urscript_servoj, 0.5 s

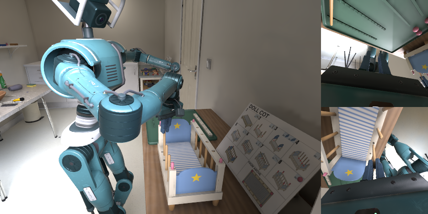R joints 74 49 -80 122 -90 87 122, 349 -137 1008, -13 17 -98, -78 -63 -1, 8. L joints 82 80 -97 96 -66 90 -138, 339 390 985, -33 -37 -86, 51 -84 17, 22. Torso joints 479. Base. Camera 360 -794 1352, -4 94 -35, 100 4 0
servoj([1.2951, 0.8525, -1.4037, 2.1229, -1.5735, 1.5110, 2.1364]) # right
rq_move(235) # right
servoj([1.4330, 1.3903, -1.6916, 1.6671, -1.1513, 1.5638, -2.4139]) # left
rq_move(203) # left
set_torso([0.479])
set_base([0.000, 0.000, 0.0000])

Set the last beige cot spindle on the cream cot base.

servoj([1.2743, 0.8528, -1.4183, 2.1193, -1.6048, 1.4945, 2.1333]) # right
rq_move(254) # right
servoj([1.3177, 1.5939, -1.7399, 1.7671, -1.4895, 1.2816, -2.7151]) # left
